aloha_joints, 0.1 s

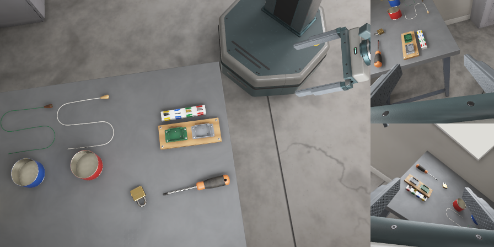R joints 47 35 -19 141 -114 81 -6, 539 -88 370, 56 73 -40, 82 -40 41, 128. L joints -23 69 30 133 -83 54 -22, 474 342 231, 53 -63 -57, -77 -64 -1, 128. Torso joints 762. Camera 942 468 1214, -14 -25 -96, -68 73 -9
[-0.409, 1.211, 0.523, 2.317, -1.444, 0.941, -0.381, 1.00, 0.817, 0.616, -0.326, 2.459, -1.981, 1.421, -0.111, 1.00, 0.762]

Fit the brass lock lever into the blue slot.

[-0.274, 1.383, 0.252, 2.317, -1.537, 0.751, -0.245, 0.88, 0.817, 0.617, -0.325, 2.459, -1.981, 1.420, -0.112, 1.00, 0.762]
